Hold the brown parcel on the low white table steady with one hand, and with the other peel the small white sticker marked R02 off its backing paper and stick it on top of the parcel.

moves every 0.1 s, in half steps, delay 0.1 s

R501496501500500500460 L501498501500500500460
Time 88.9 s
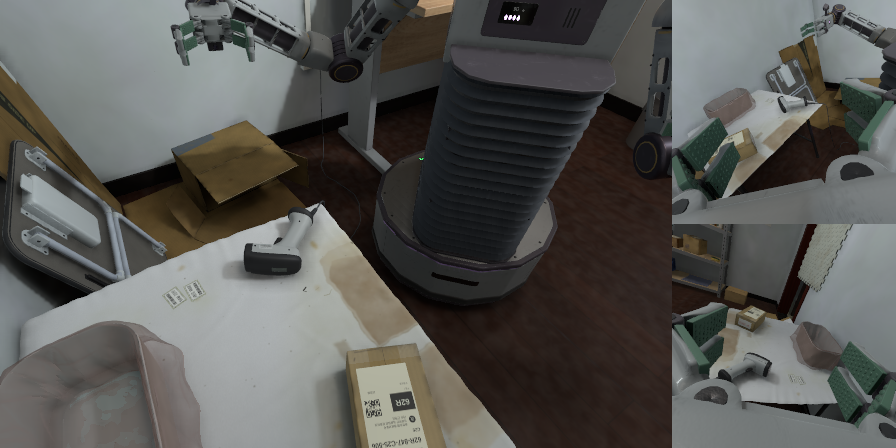C547 R442569427531514406405494468112e505607519 L611565347404519521521497598112e683615413

R501504490503498503460 L491504497496498496460
R496516472507498504460 L474516490488494489460
R492530447513496504460 L453532481478488480460
R487542425519494506475 L432546473472482471460
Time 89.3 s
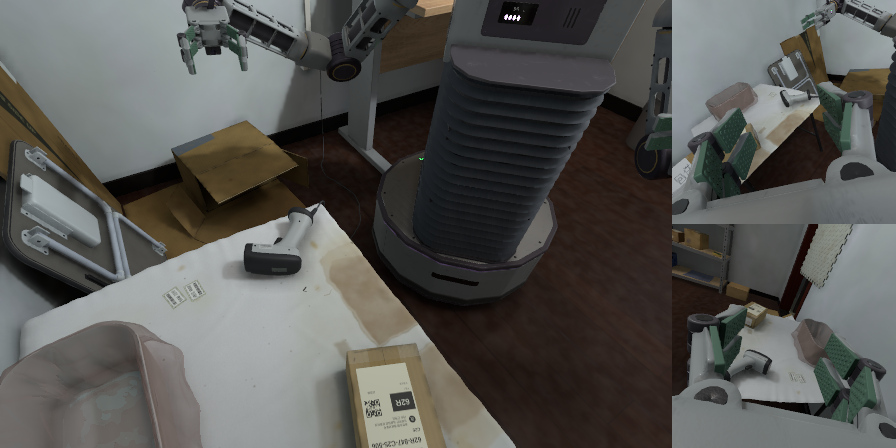C547 R441572423532518407406494467074e503606519 L607568345405525517518502598067e683614413

R484548414522494509500 L421554468466478466460
R484552411523494510500 L420556466465478464460
R485552413523494510500 L421554468465478464471
R485550413523494510500 L421554468465478464500
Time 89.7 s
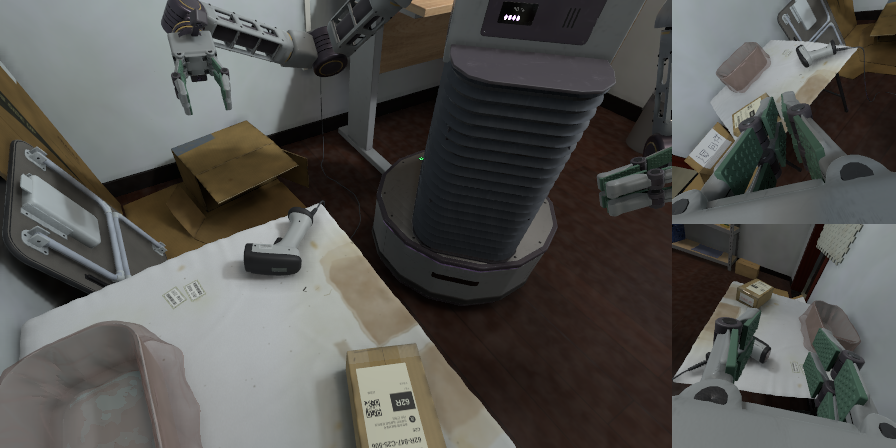C547 R438583404535535413408494460060e492601514 L590580338413550495507522597000e683613409

R485550413522496509500 L420554466463478466500
R485552410523496508500 L420554466463478466500
R487550414522496509500 L424550467466480466500
R487544420520496511500 L430546470469480469500
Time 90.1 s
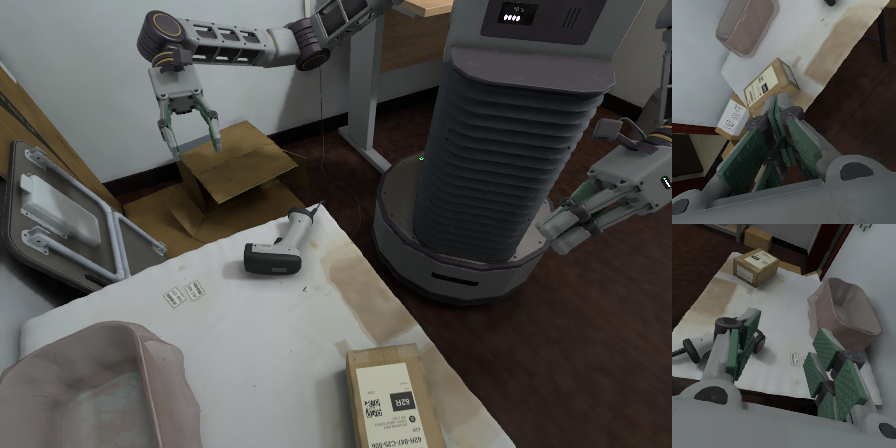C547 R435595385537551422411496455060e480592505 L572592331431565468502545589000e678610404

R489540427519496509500 L435542473469482471500
R489534438517496508500 L444538478474484475500
R491530445516496506500 L450532481477486478500
R492528447513498507500 L453530481478486480500
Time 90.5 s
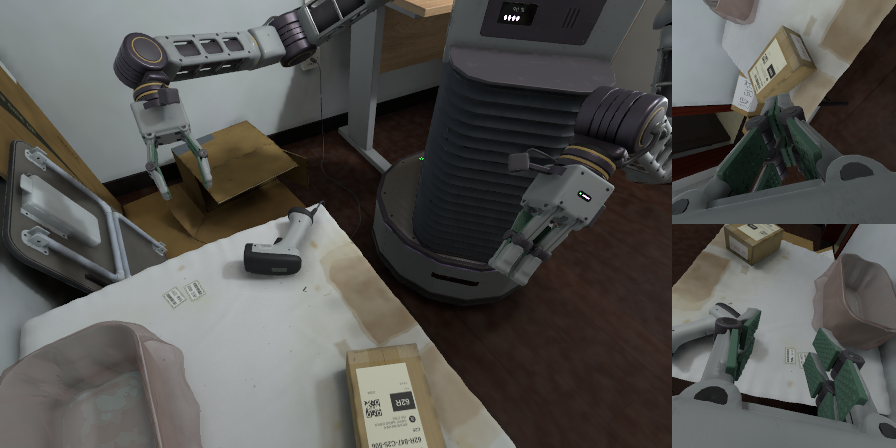C547 R432605371537563431413497451060e471584492 L559602325451569447502562579000e667608399

R492528447512498505500e485476437 L453530481478488480500
R494530448513498507500e492482430 L451530482478488480500
R492526449513498507500e505498418 L454528482478488480500
R497534448512496505500e521512407 L453534481479488478500
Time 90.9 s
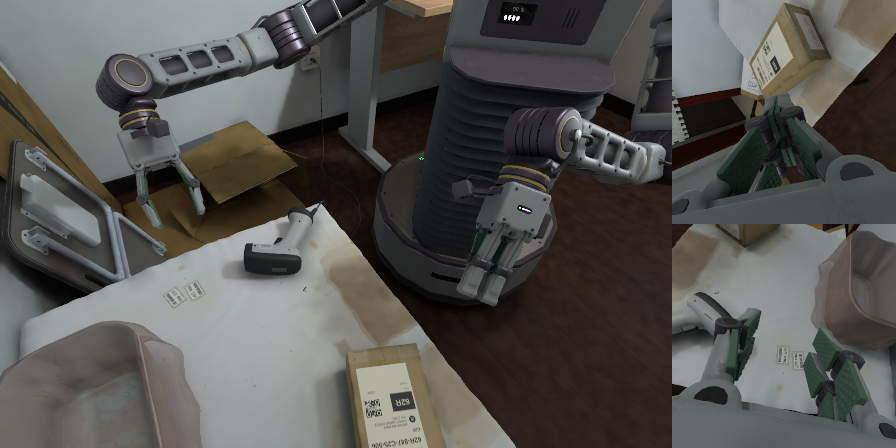C547 R430612360536571439414499449060e468580479 L549609320466566433507573568000e656605397

R500548448509496505500e524510410 L449542472479486478500
R505560450509498505500 L448548468478486480500
R508564461507500504500 L462550465484492485500
R512560473 L478548465491496492500
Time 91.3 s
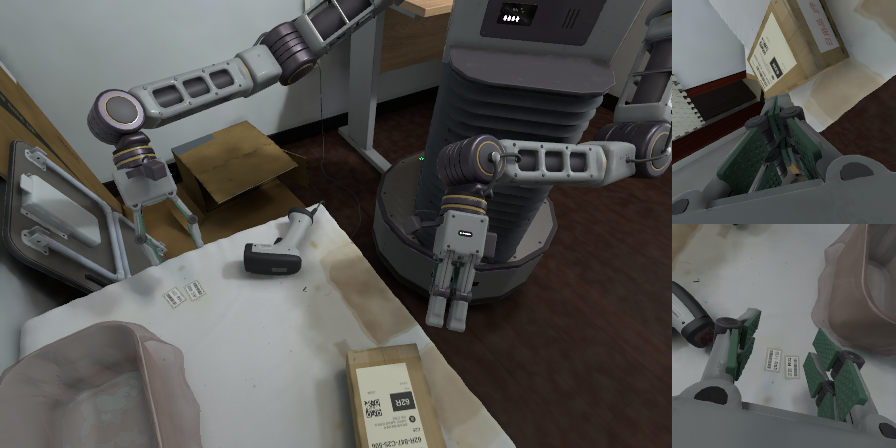C547 R429624350535576445416500446060e472581461 L538619314483559421513581558000e642600396

R514548483 L490540469
R510532490 L495530479e486486495
R504514496 L501514487
L501502496
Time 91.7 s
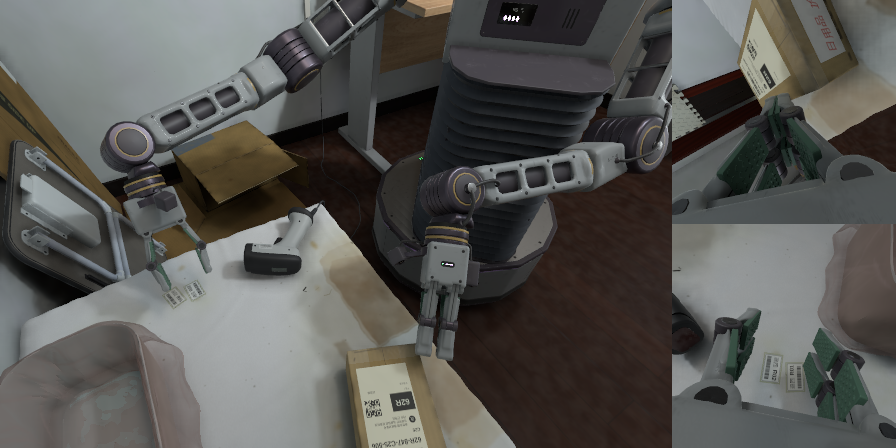C547 R431634346535577446416500447060e475583455 L536627308486557419514582556000e636597395

R504496501
hold
hold
hold
R503492503 L501494501
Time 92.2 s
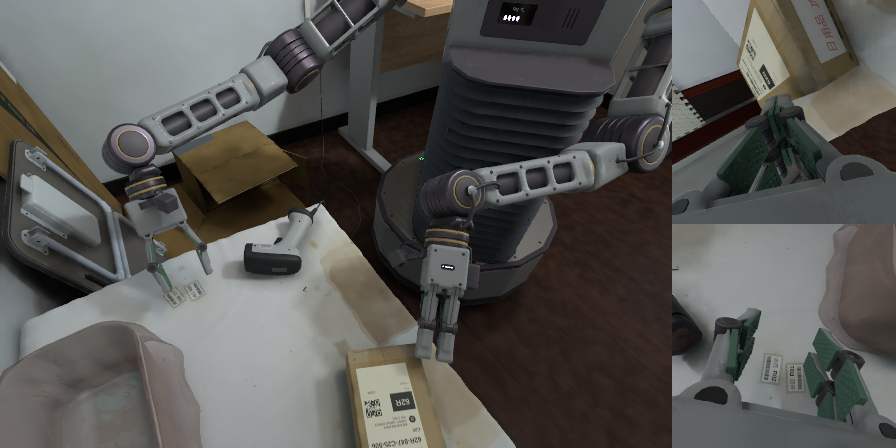C547 R431634346534577446415500447060e476583455 L536627307485558420514582556000e636596395

R504490504 L503492503
hold
hold
hold
L500498500
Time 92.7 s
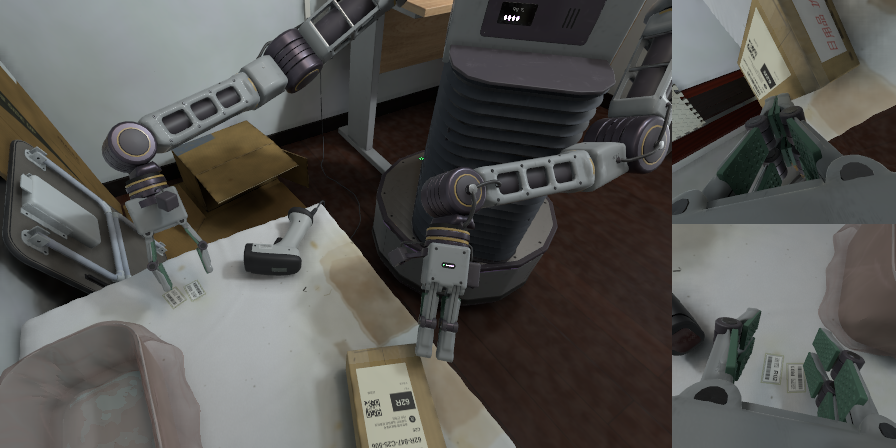C547 R431634346534577446415500447060e475583456 L536627308485558420514582556000e636596395

L500504500
L497510500
L496510502
L496508502
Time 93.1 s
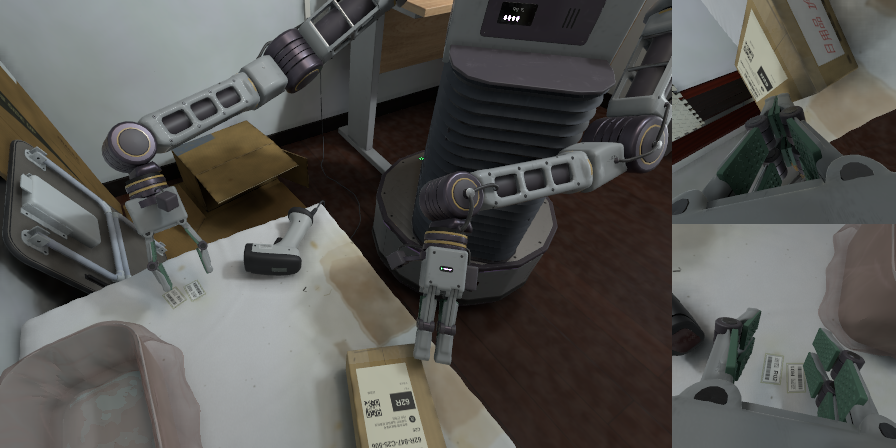C547 R431634346534577446415500447060e475583456 L535629307485558420514582556000e636596395

L499506501
L501504501
L501502501
L503502500
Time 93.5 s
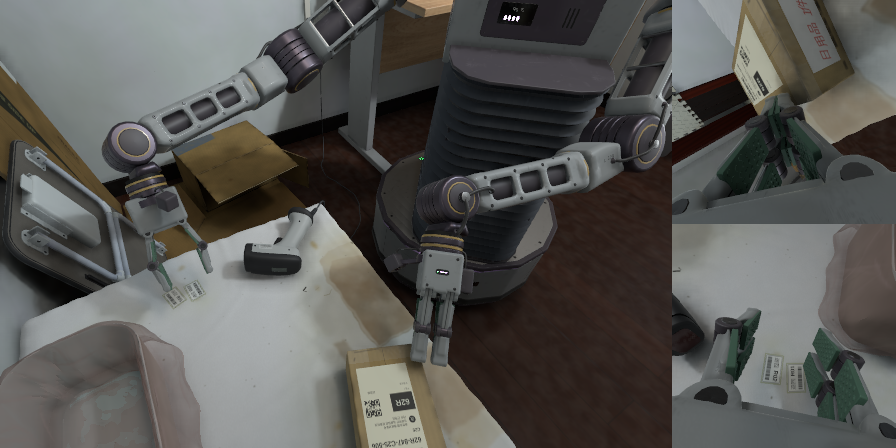C547 R431634346534577446415500447060e475583456 L534630308485558420514582556000e635596396

hold
hold
hold
R506502497500500500460
R508512494500500500460 L501498501
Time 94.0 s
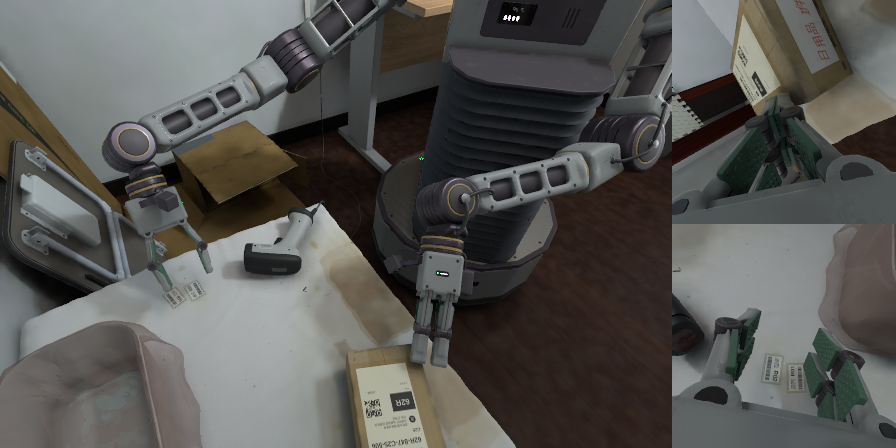C547 R431634346534577446415500447060e475583456 L534631307485558420514582556000e635596396

R514522488500500500460 L501500501
R516528485499500501468 L501502501
R515526487
R514522491
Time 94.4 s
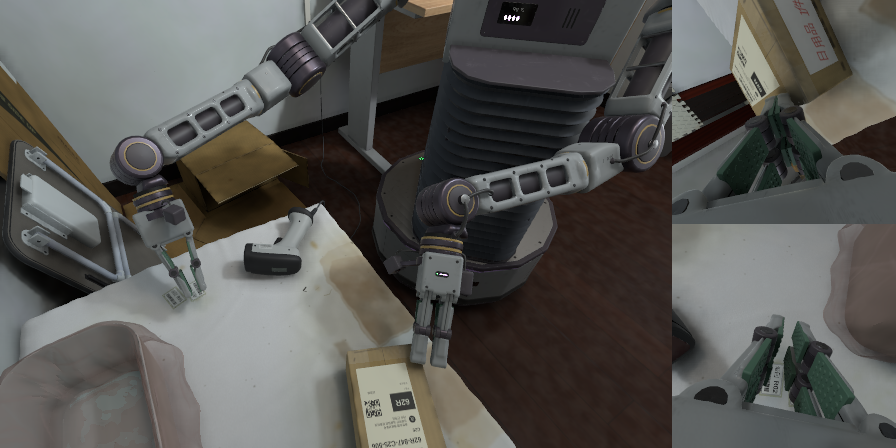C547 R434639343534576445416500446013e477584453 L534631307485557420514582556000e635596396

R510516493 L501500501
R508510494 L501502501
R506502497
hold
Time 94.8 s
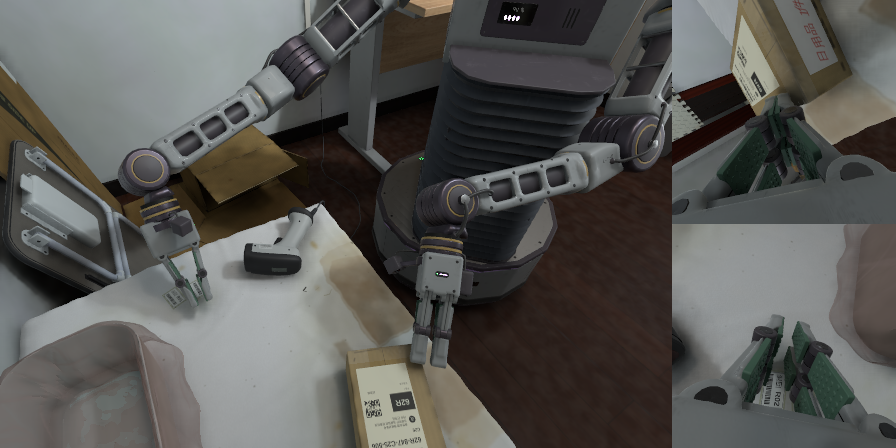C547 R436643341534576445416500446013e479585451 L534632307485557419514582556000e635597396

hold
L501502501
hold
R503498503
R501500501
R501502501
R503502500
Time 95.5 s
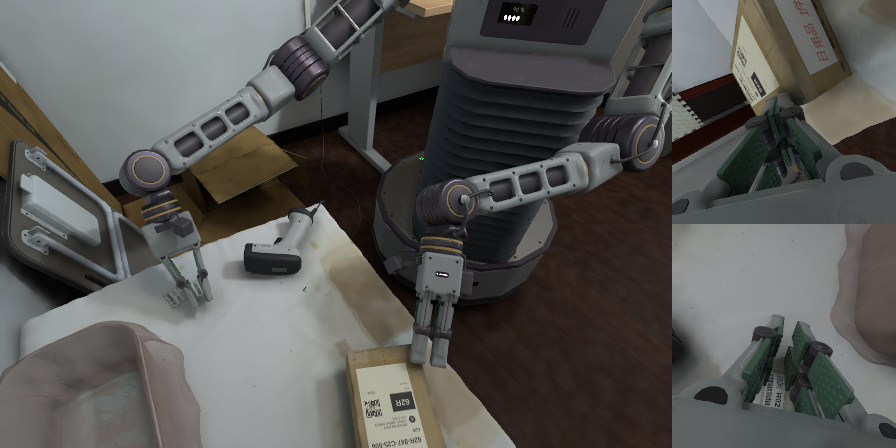C547 R436644342534577445416500447013e479585450 L534632307485557419514582556000e635597396

R503502503
R501500501
R501500501
R503502500
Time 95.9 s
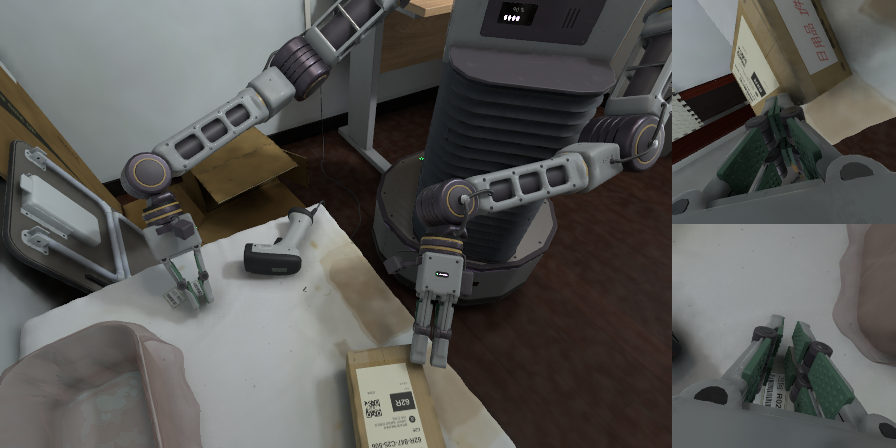C547 R436645342534577445416500447013e479585450 L534632307485557419514582556000e635597396

R501502501
R501502501
R501502501
R503502503
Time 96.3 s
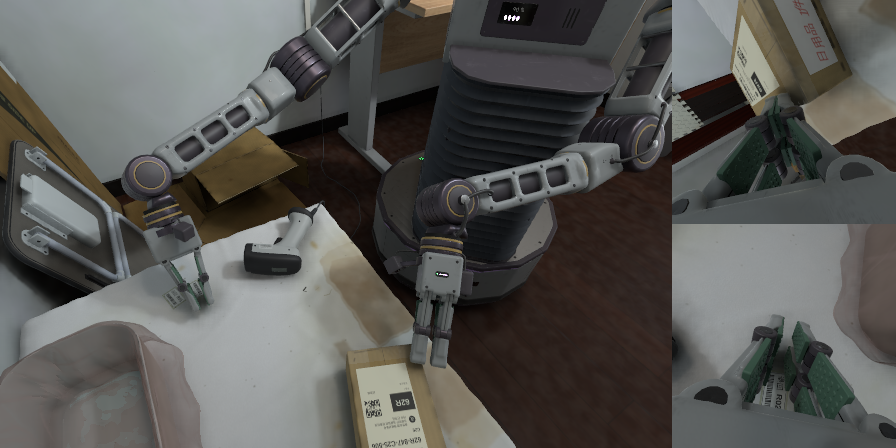C547 R436646341534576445416500446013e480585449 L534632307485557419514582556000e635597396

R503496503
hold
hold
hold
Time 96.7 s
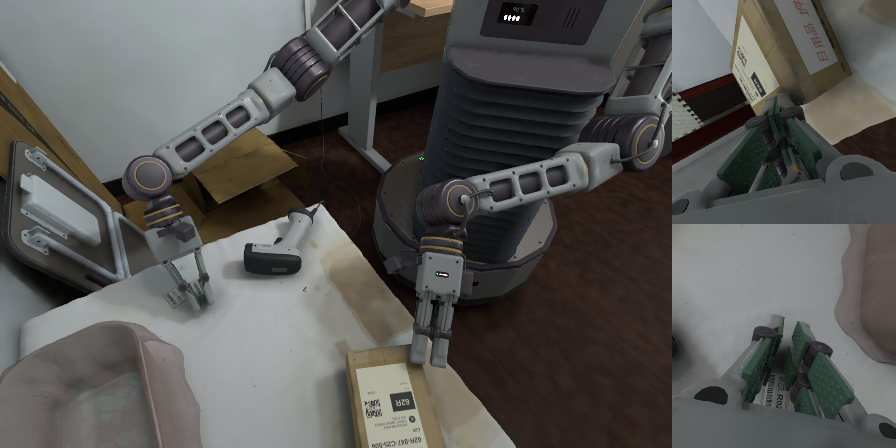C547 R436647342534577445416500446013e480585449 L534632307485557419514582556000e635597396

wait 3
R501500501
R500502503
R499502507
R496502510
R495502512
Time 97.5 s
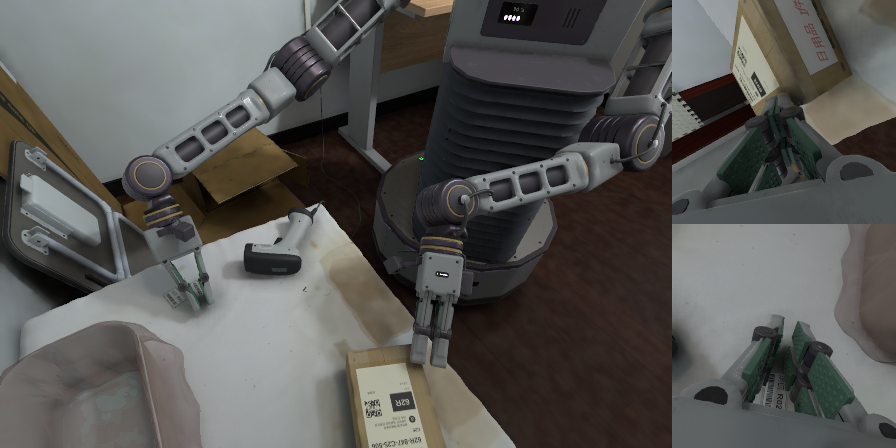C547 R435647342534576445416500446013e480585449 L534632307485557419514582556000e634597396

R495502514
R494502516
R491502519
R488502522
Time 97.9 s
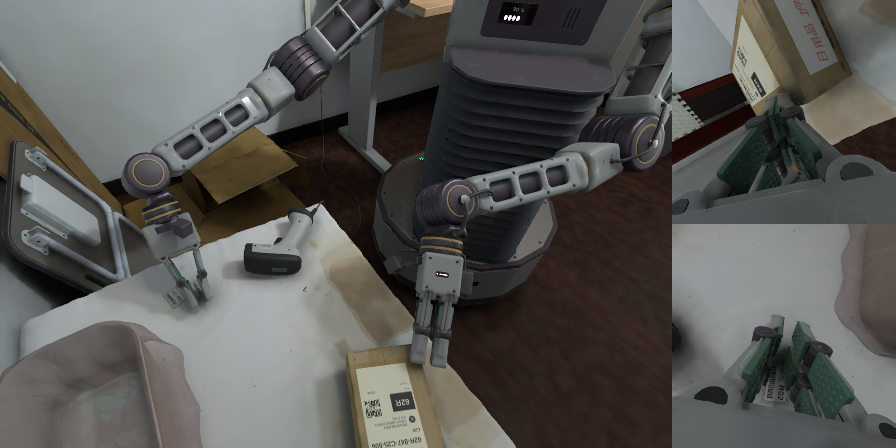C547 R434646344534576445415500447013e479585450 L534632307485557419514582556000e634597396

R487502526
R487502529
R487502529
R485502527
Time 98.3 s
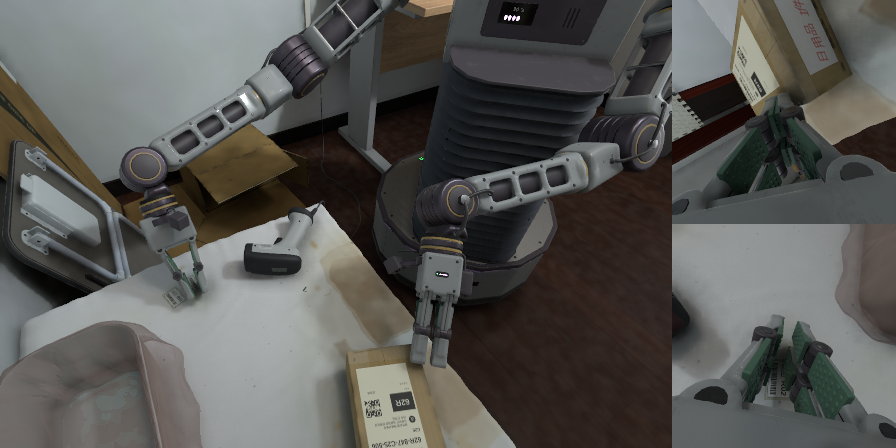C547 R431646348534576445415499447013e478586453 L534632307485557419514582556000e634597396

R485502527
R485502527
R485504527
R484502529
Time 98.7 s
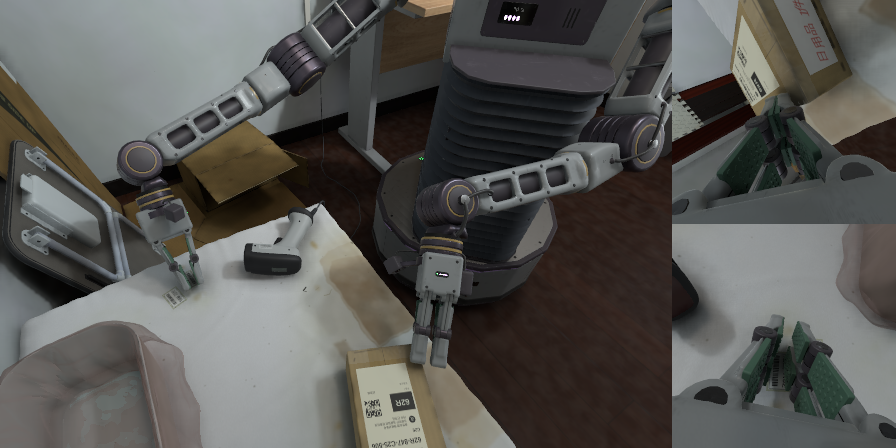C547 R428646353534576445416499447013e477586456 L534632307485557419514582556000e634597396

R486502530
R487502529
R488508527
R485504527
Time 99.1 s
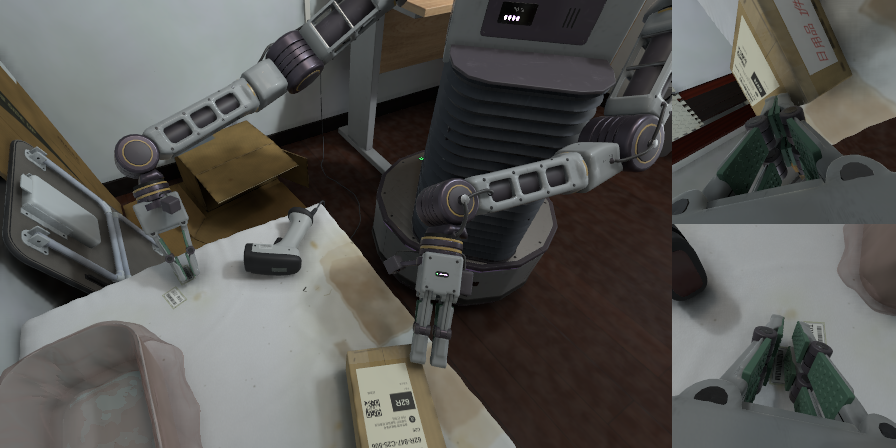C547 R424646358534576445416499446013e476585459 L534632308485557419514582556000e634597396

R485502527
R488502524
R494504519
R496504513
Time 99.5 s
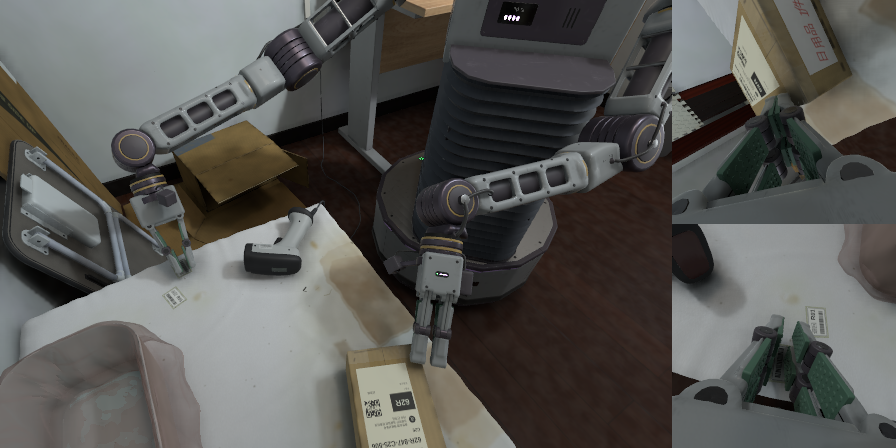C547 R421646363534576445416499446013e475585462 L534632308485557419514582556000e634597396

hold
R500502506 L503504500
R503502503
R504502501 L503502500
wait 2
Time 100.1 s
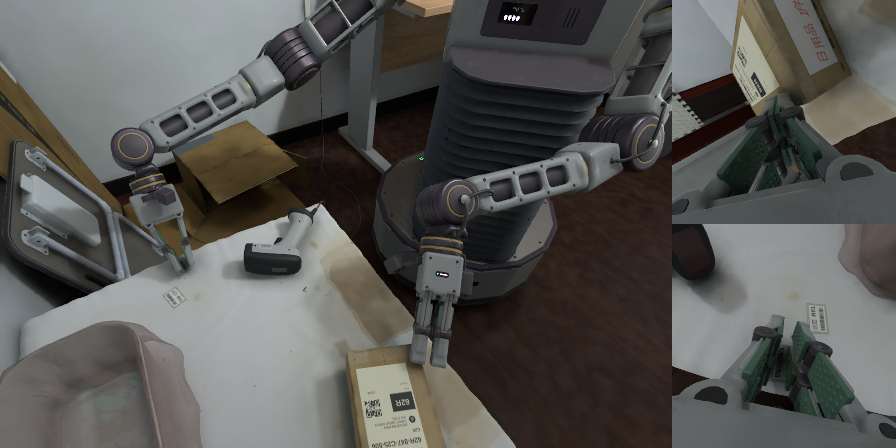C547 R421646363534576445415499447013e474585462 L534632308485557419514582556000e634597396

R503486503503500500530 L501502501
R502478507504500501500
R494478516513500509500
R485490527526500516500
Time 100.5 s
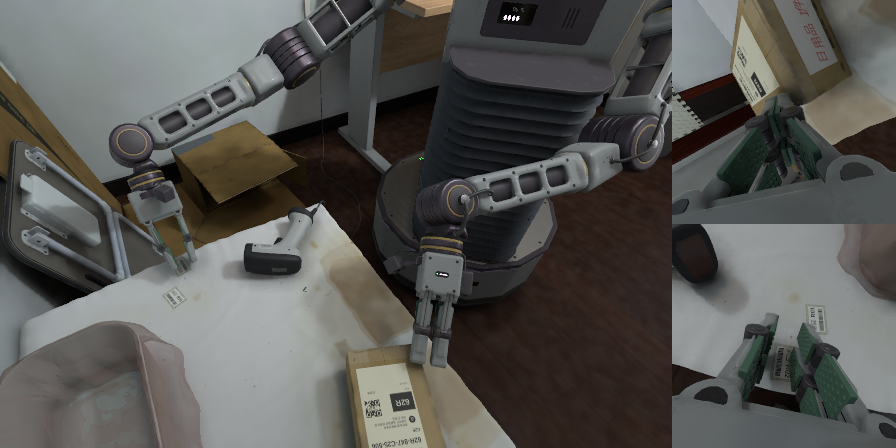C547 R421644364533578447415500447033e474585463 L534632308485557419514582556000e635597396

R481500535532500519500
R480506536532500521500
R481508535532500521500
R480506533532500521500
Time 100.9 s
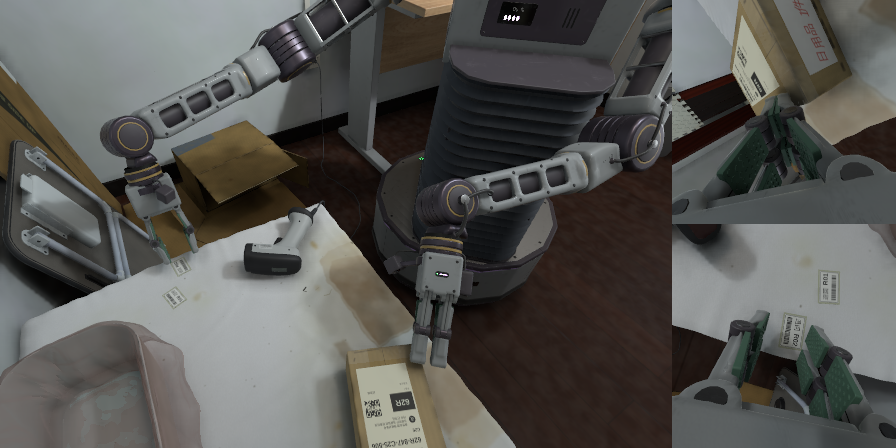C547 R416645371521592467416500446043e471581465 L534632308485557419514582556000e635597396

R483504530529500519500
R487504526525500515500
R491502519517500511500
R494500516512500508500
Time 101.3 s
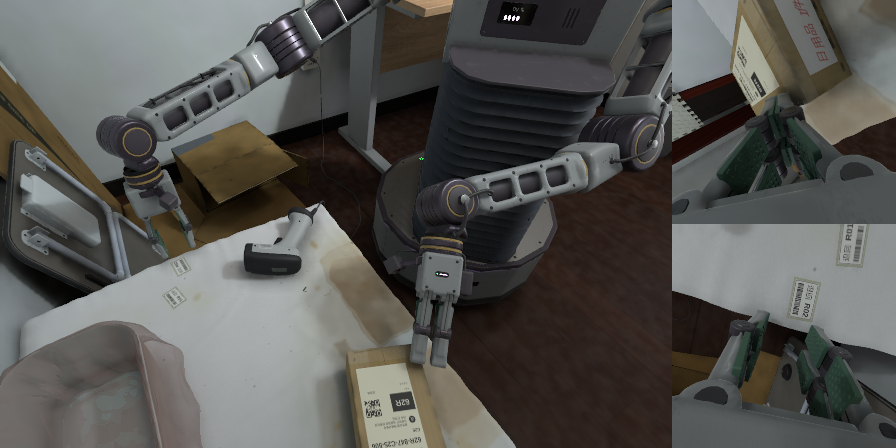C547 R412647377509599485416500446043e470579464 L534632308485557419514582556000e635597396

R497498509507500504500
hold
hold
hold
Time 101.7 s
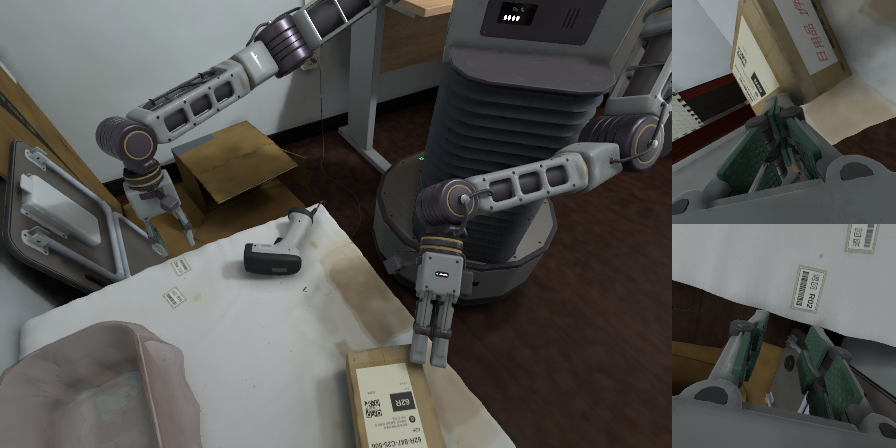C547 R412647378507599490416500446043e470578463 L534632308485557419514582556000e635597396

hold
hold
hold
R504498501
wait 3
R505488494494500497470
R509482484487500493500
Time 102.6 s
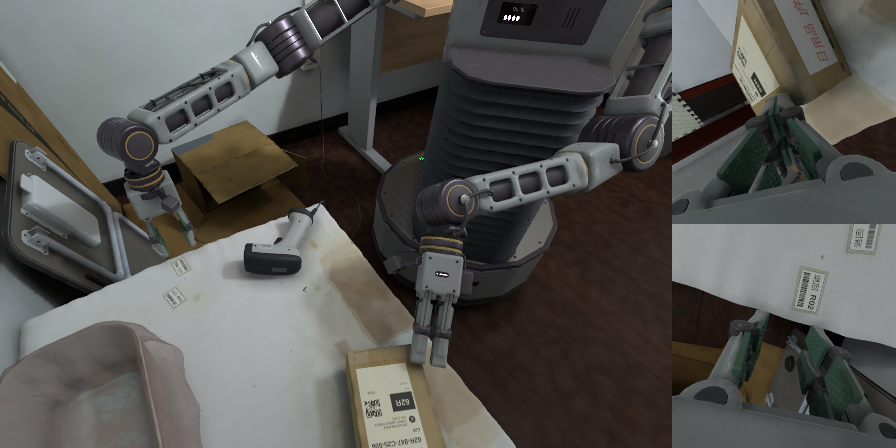C547 R412647378507599490416500446043e470578463 L534632308485557419514582556000e635597396

R516482471478500488500
R524486459472500483500
R528488452470500480500
R528488452467500480500
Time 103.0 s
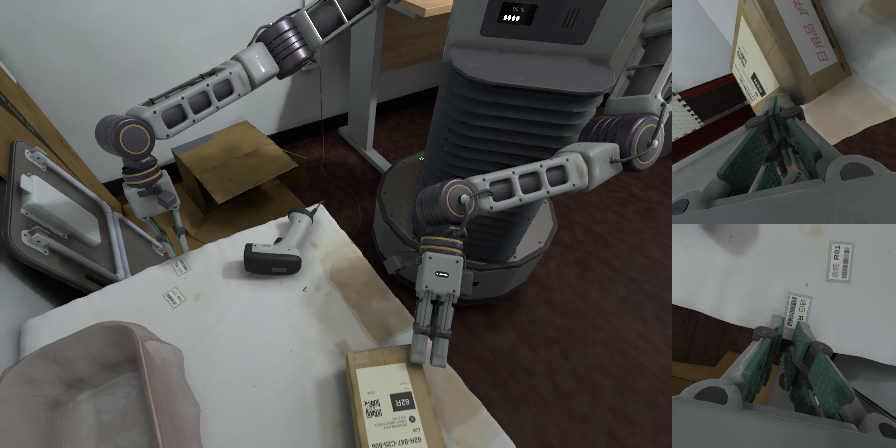C547 R415645372515596476416500446013e471579463 L534632308485557419514582556000e635597396

R527486454467500480500
R527488457467500480500
R524492459472500483500
R520500470478500485500
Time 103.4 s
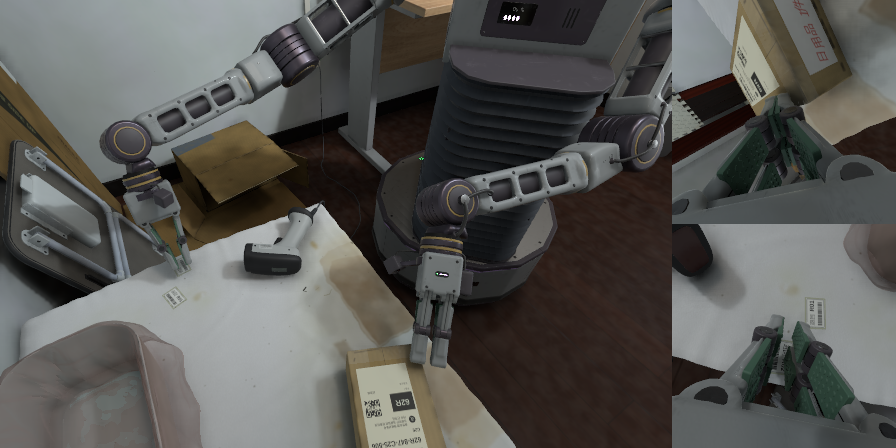C547 R420643362529584454416500447013e473583460 L534632308485557419514582556000e635597396

R512506481486500492500
R505512494
R503508500
hold
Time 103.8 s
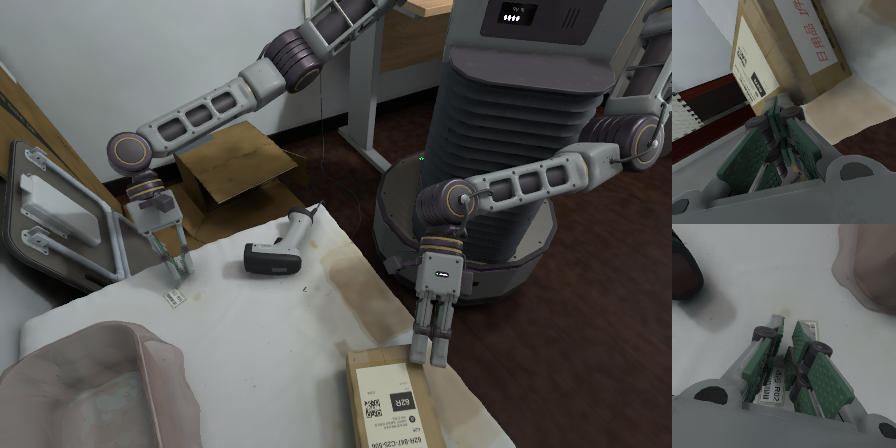C547 R423645357535576446416500446013e476584457 L534632308485557419514582556000e635597396

hold
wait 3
R500496503
hold
hold
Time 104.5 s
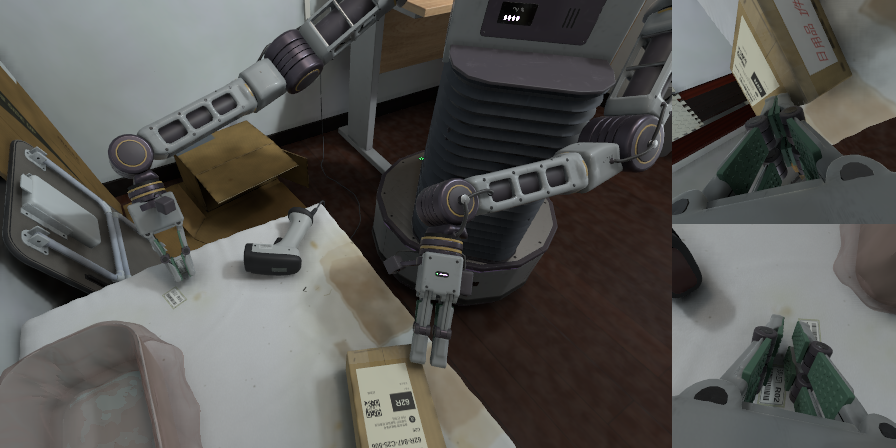C547 R423646357534577446416500446013e476584456 L534632308485557419514582556000e635597396

hold
R503498503
R503504503
R503508500
R503508500
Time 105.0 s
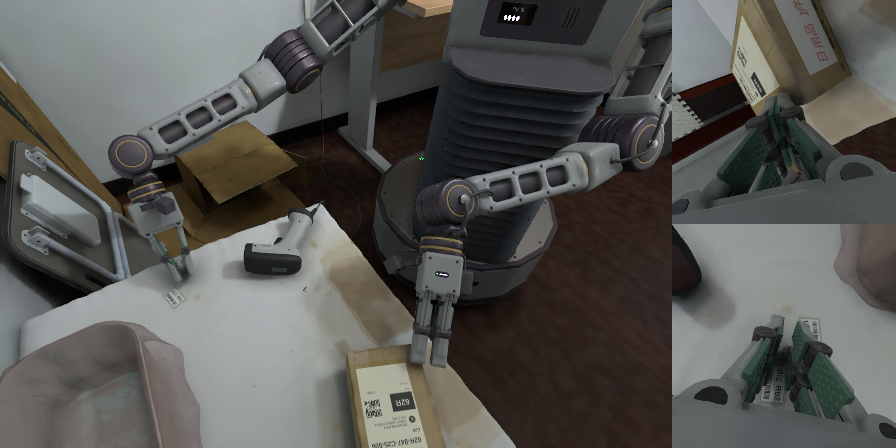C547 R423646357535576446416500446013e476584456 L534632308485557419514582556000e635597396

R503506500
R503504500 L501504501
R501504501
R503502503
R502502504
R500502506
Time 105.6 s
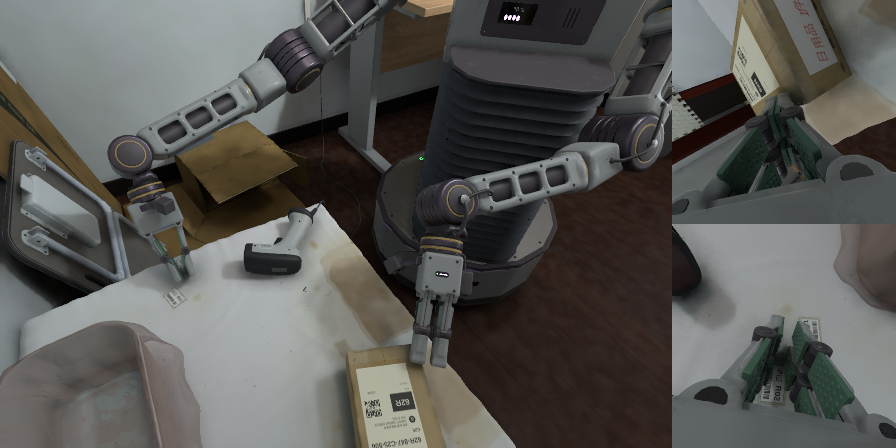C547 R423646357535577446416500446013e476583456 L534632308485557419513582556000e634597396

R499502507 L503502500
R499500507
R497502509
R497502509
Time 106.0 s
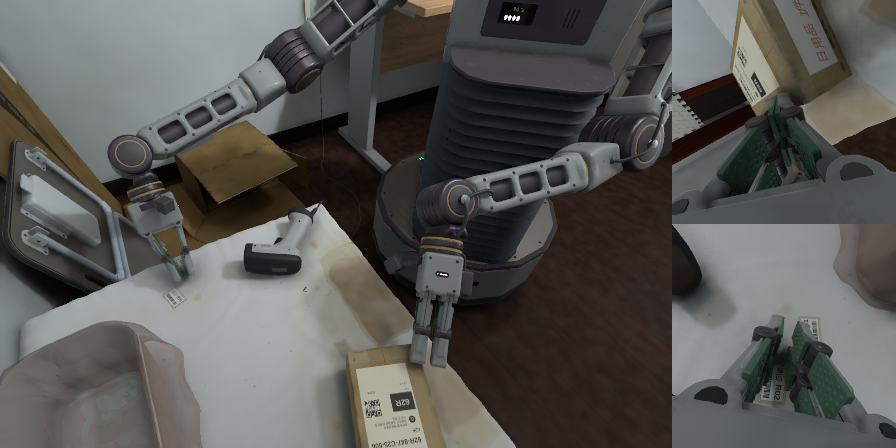C547 R422646358535576445415500447013e476584456 L534632308485557419514582556000e634597396

R498502511
R498502511
R498502511
R496502513
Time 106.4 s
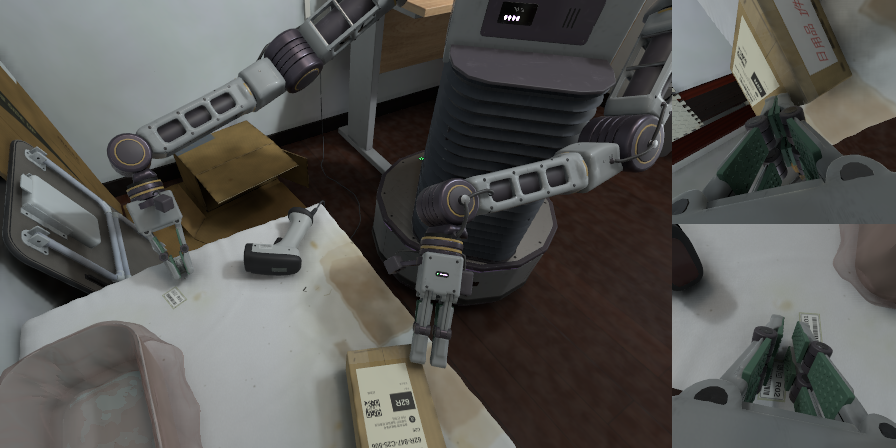C547 R421646359535576445415500447013e475584457 L534632308485557419514582556000e634597396

R495502514
R495504517
R494504519
R492502520
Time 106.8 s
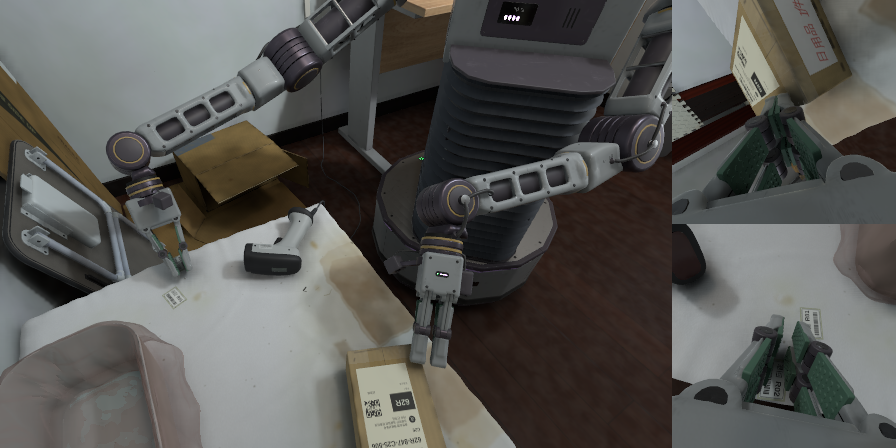C547 R420646361535576445416500446013e475584458 L534632308485557419514582556000e634597396

R492502517
R495502514
hold
R502504504
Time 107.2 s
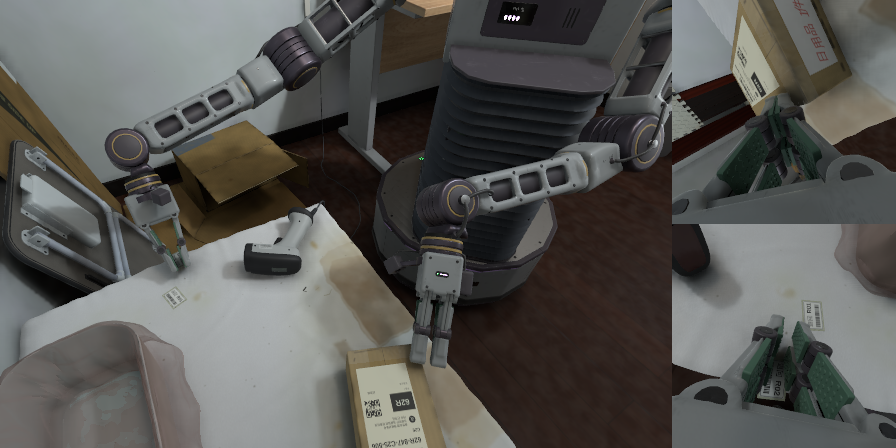C547 R419646363535576445416500446013e474583459 L534632308485557419514582556000e634597396

R504504501
hold
L501504501
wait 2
R503486503501500501530
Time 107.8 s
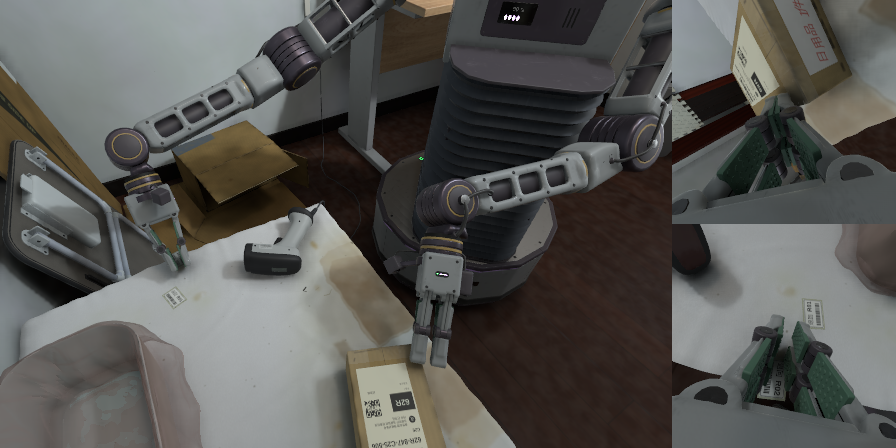C547 R419646363534576445416500446013e474583459 L534632308485557419514582556000e634597396

R500478506503500503500
R494480516513500509500 L503502500
R485492527526500516500
R480498533530500520500
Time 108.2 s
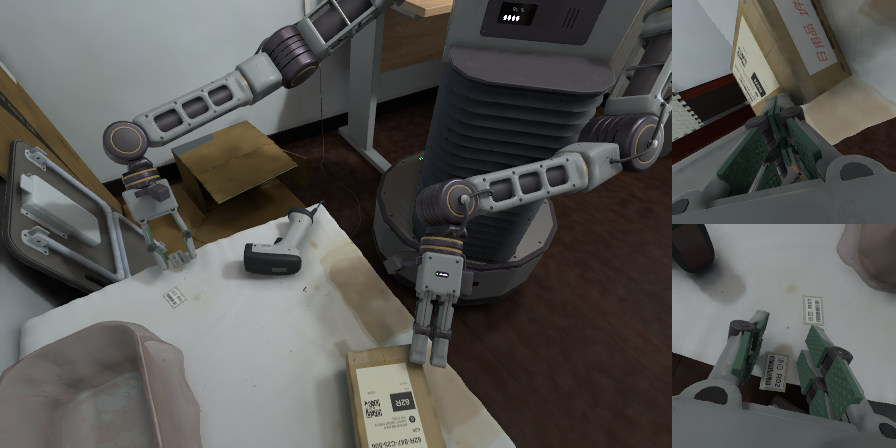C547 R418644365531582451416500446043e473583461 L534632308485557419514582556000e635597396

R479504535532500521500
R479506535533500520500
R480506533532500519500
R484506532529500519500
